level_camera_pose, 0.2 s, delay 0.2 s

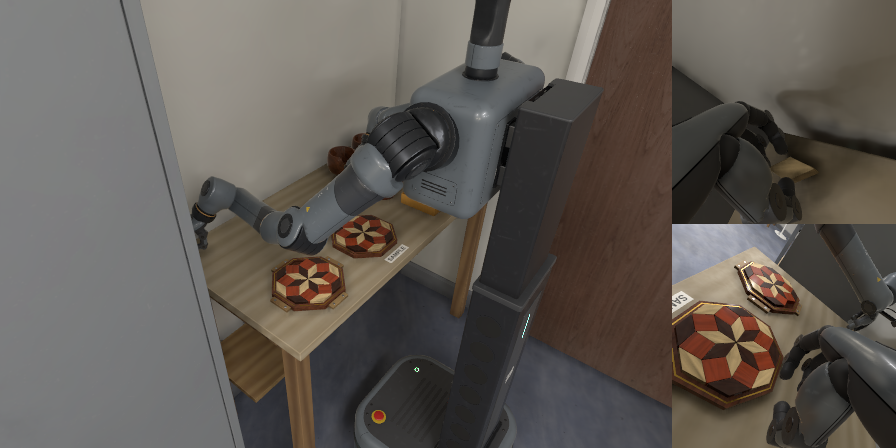R 70 775 1222, 0 100 0, -69 -1 -72, 13, tips 17 26 108, 26 67 109, 6 44 75, -13 40 67. L -423 858 1040, -1 100 0, 98 1 20, 14, tips 17 -25 108, 26 -68 109, 6 -44 74, -13 -40 67. Base. Camera 868, -1 59 80, 100 1 0
R517694556500600500431499428013t500500500i500500500m500500500r500500500 L394715510499600500598501520014t500500500i500500500m500500500r500500500 B500500500

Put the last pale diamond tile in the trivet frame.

R518694555500600500431499428013i500499500r500500499 L394715510499600500598501520007t500495500i500506500
